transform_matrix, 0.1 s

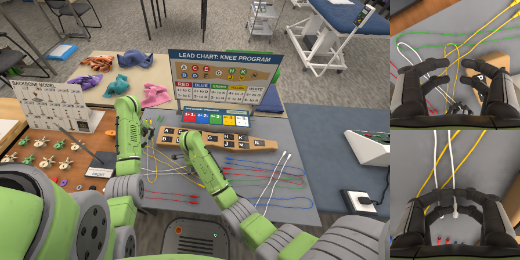R 414 59 772, 0 0 -100, 97 23 0, 0, tips 19 -7 132, 18 4 132, -18 10 130, -18 -10 130. L 491 311 854, 0 0 -100, 93 -38 0, 19, tips 18 18 130, 18 -17 130, -18 -17 130, -18 17 130. Base. Camera 105 10 1542, 57 6 -82, 11 -99 0
right matrix: -0.233 0.972 0.003 0.414 0.972 0.233 -0.001 0.059 -0.001 0.003 -1.000 0.772; gripper: 0.000; thumb: 0.019 -0.007 0.132; index: 0.018 0.004 0.132; middle: -0.018 0.010 0.130; ring: -0.018 -0.010 0.130
left matrix: 0.377 0.926 0.001 0.491 0.926 -0.377 0.000 0.311 0.000 0.001 -1.000 0.854; gripper: 0.019; thumb: 0.018 0.018 0.130; index: 0.018 -0.017 0.130; middle: -0.018 -0.017 0.130; ring: -0.018 0.017 0.130
base: 0.000 0.000 0.000

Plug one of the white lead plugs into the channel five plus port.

right matrix: -0.225 0.974 0.002 0.418 0.974 0.225 -0.002 0.055 -0.002 0.002 -1.000 0.802; thumb: 0.019 0.004 0.124; index: 0.018 -0.012 0.121; middle: -0.018 -0.004 0.122; ring: -0.018 0.003 0.122
left matrix: 0.377 0.926 0.001 0.491 0.926 -0.377 0.001 0.311 0.001 0.000 -1.000 0.854; thumb: 0.018 0.018 0.131; index: 0.018 -0.018 0.130; middle: -0.018 -0.018 0.130; ring: -0.018 0.018 0.130
